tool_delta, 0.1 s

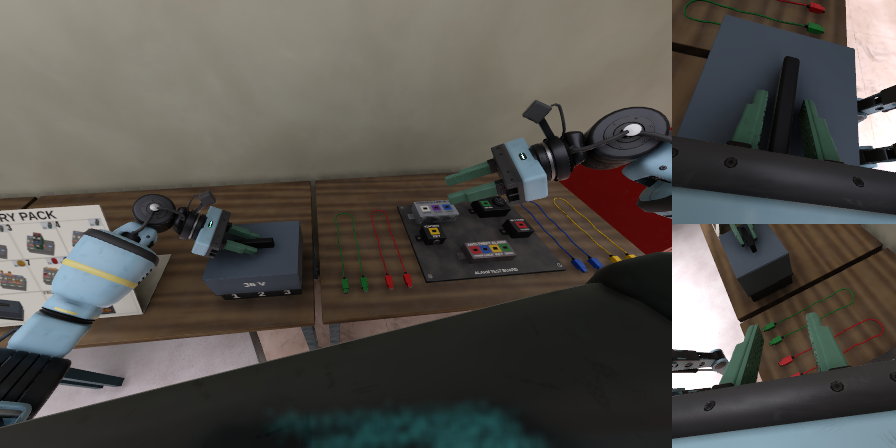R 227 279 334, -80 57 19, 22 -1 98, 44. L -213 465 339, 80 59 6, 8 0 -100, 33. Base. Camera 614, 0 75 66, 100 0 0

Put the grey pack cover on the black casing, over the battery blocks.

R500500500 L500500500500500500513 B500500500
